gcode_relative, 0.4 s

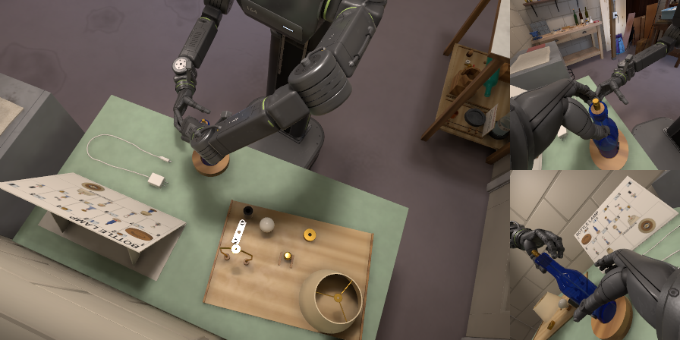R 397 -88 143, 23 97 -3, 97 -23 0, 81, tips 13 -9 104, 18 87 105, 3 88 105, -10 88 102, -24 86 87. L 437 -18 225, -48 -5 -87, -11 99 1, 44, tips 12 -11 105, 20 -68 106, 6 -68 106, -8 -34 55, -18 -33 50. Base. Camera 789 371 1126, -33 -20 -92, -56 83 2

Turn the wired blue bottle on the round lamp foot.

T2 G91 G1 X0.1 Y-0.3 Z-0.4 A0.0 B0.0 C-4.8 S44.6
